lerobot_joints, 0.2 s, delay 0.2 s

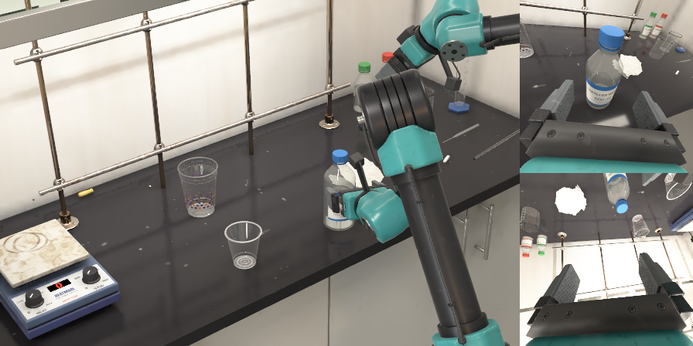R joints -30 6 109 -37 41 34, 559 -137 383, 60 17 -78, -23 97 3, 94. L joints -34 35 129 20 -52 154, 570 -29 123, 88 -39 -28, -40 -91 0, 94. Camera -581 1095 1123, 69 -52 -51, -62 -79 -3
{"right_j1.pos": -30.2, "right_j2.pos": 5.9, "right_j3.pos": 108.7, "right_j4.pos": -36.9, "right_j5.pos": 41.4, "right_j6.pos": 33.5, "right_grip.pos": 100, "left_j1.pos": -33.8, "left_j2.pos": 35.2, "left_j3.pos": 129.1, "left_j4.pos": 19.8, "left_j5.pos": -51.8, "left_j6.pos": 154.1, "left_grip.pos": 100}

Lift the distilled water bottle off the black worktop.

{"right_j1.pos": -30.2, "right_j2.pos": 5.9, "right_j3.pos": 108.7, "right_j4.pos": -36.9, "right_j5.pos": 41.4, "right_j6.pos": 33.5, "right_grip.pos": 100, "left_j1.pos": -30.3, "left_j2.pos": 44.2, "left_j3.pos": 124.1, "left_j4.pos": 13.3, "left_j5.pos": -58.4, "left_j6.pos": 157.4, "left_grip.pos": 100}
